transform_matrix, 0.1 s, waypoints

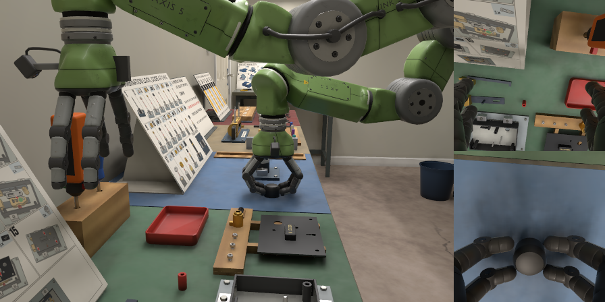R 328 -12 5, 0 -1 -100, 84 55 -1, 30, tips 19 -23 131, 18 23 130, -18 23 131, -18 -23 130. L 344 436 178, 0 0 -100, 54 -84 0, 126, tips 18 74 147, 18 -74 147, -18 -74 147, -18 74 147. Base. Camera -80 744 306, 56 -80 -23, -82 -58 -1
right matrix: -0.549 0.836 -0.003 0.328 0.836 0.549 -0.005 -0.012 -0.002 -0.006 -1.000 0.005; gripper: 0.030; thumb: 0.019 -0.023 0.131; index: 0.018 0.023 0.130; middle: -0.018 0.023 0.131; ring: -0.018 -0.023 0.130
left matrix: 0.839 0.543 -0.002 0.344 0.543 -0.839 -0.001 0.436 -0.002 0.000 -1.000 0.178; gripper: 0.126; thumb: 0.018 0.074 0.147; index: 0.018 -0.074 0.147; middle: -0.018 -0.074 0.147; ring: -0.018 0.074 0.147
base: 0.000 0.000 0.000

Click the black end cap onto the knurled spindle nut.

right matrix: -0.546 0.838 -0.001 0.328 0.838 0.546 -0.004 -0.012 -0.002 -0.003 -1.000 0.002; gripper: 0.031; thumb: 0.018 -0.023 0.131; index: 0.018 0.024 0.130; ring: -0.018 -0.022 0.130
left matrix: 0.844 0.536 -0.003 0.345 0.536 -0.844 -0.005 0.436 -0.005 0.002 -1.000 0.177
base: 0.000 0.000 0.001
